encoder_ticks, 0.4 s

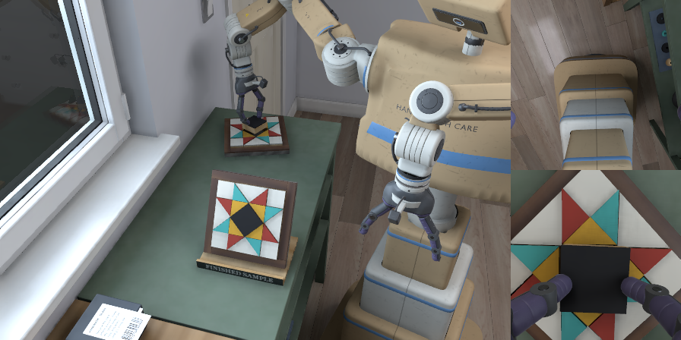R joints 61 136 -108 89 -57 32 56, -91 -626 907, 5 21 -98, 98 -20 1, 39, tips 0 -28 146, 0 28 147. L joints 121 -13 -106 81 -72 32 -85, 347 -10 1025, 0 0 -100, 0 -100 0, 126, tips 0 75 146, 0 -74 147. Torso joints 511. Base. Camera 1073 118 1730, -67 -43 -60, -52 85 -3
2739,3593,819,3064,1401,2417,2691,39,0,-28,146,0,28,147,3425,1903,847,2970,1228,2416,1080,126,0,75,146,0,-74,147,511,0,0,2048

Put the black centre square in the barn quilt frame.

2739,3589,803,3052,1408,2417,2672,24,0,-9,140,0,1,137,3425,1903,847,2970,1228,2416,1080,126,0,75,146,0,-74,147,511,0,0,2048
